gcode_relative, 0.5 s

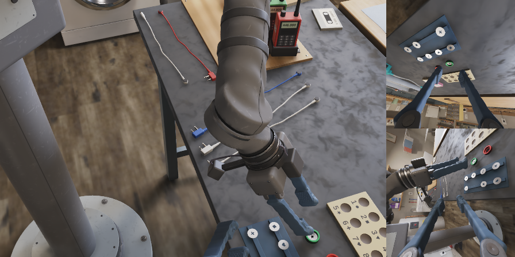R 624 -46 114, -28 85 -44, 57 -22 -79, 33. L 694 93 65, 53 14 -84, -25 97 0, 45. Camera 735 -317 714, -37 55 -75, 84 55 -1

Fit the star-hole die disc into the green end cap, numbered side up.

T2 G91 G1 X-14.9 Y1.0 Z16.8 A0.0 B0.0 C0.0 S45.0
